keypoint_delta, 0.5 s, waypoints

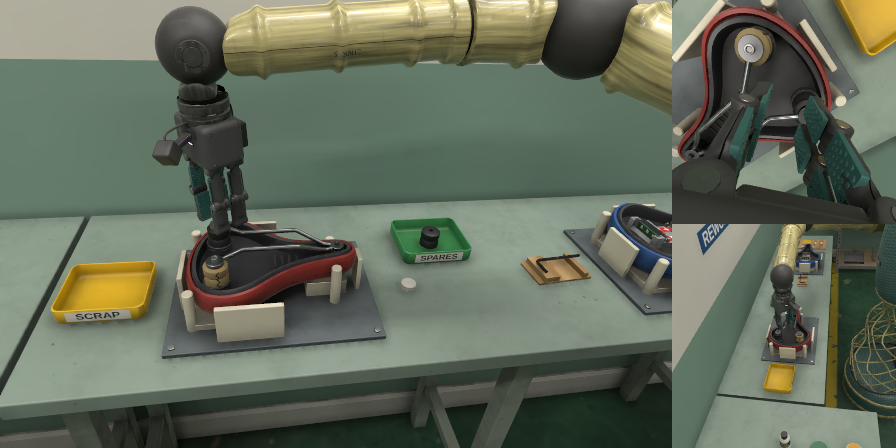R -149 366 563, 4 100 3, -68 1 73, 34. Camera 511, 3 56 83, 100 -5 0

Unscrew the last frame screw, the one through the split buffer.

R505498476453500474553501500
